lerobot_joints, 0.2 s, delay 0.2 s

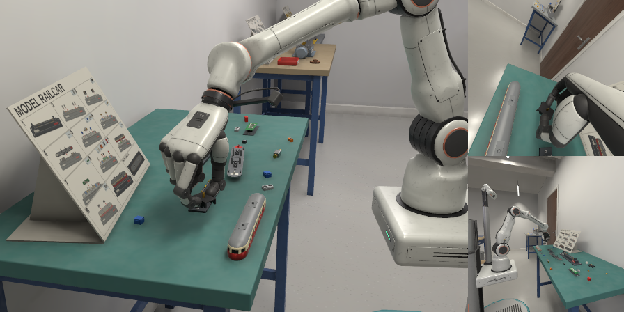R joints -18 15 100 25 48 -77, 605 287 58, 0 1 -100, 52 86 1, 12, tips 24 43 154, 25 88 156, 9 63 90, -14 60 80, -31 60 73. Torso joints 397. Base. Camera 486 1193 485, 6 -94 -34, -100 -6 0
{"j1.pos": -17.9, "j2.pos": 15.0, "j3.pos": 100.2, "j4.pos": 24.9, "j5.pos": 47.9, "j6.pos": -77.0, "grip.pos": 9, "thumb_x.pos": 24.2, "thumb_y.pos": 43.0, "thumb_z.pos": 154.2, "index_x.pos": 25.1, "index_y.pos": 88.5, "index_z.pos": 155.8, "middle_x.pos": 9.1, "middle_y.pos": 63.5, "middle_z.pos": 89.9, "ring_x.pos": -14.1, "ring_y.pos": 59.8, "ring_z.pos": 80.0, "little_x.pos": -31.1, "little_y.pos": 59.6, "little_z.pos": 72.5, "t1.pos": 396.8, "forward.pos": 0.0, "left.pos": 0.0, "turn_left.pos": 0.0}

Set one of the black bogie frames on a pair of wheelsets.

{"j1.pos": -10.0, "j2.pos": 9.4, "j3.pos": 106.1, "j4.pos": 20.8, "j5.pos": 42.2, "j6.pos": -64.0, "grip.pos": 0, "thumb_x.pos": 25.1, "thumb_y.pos": 48.9, "thumb_z.pos": 152.2, "index_x.pos": 26.0, "index_y.pos": 83.1, "index_z.pos": 153.8, "middle_x.pos": 9.1, "middle_y.pos": 64.0, "middle_z.pos": 89.1, "ring_x.pos": -15.0, "ring_y.pos": 61.3, "ring_z.pos": 79.3, "little_x.pos": -30.1, "little_y.pos": 58.8, "little_z.pos": 73.2, "t1.pos": 396.8, "forward.pos": -0.1, "left.pos": 0.0, "turn_left.pos": 0.0}
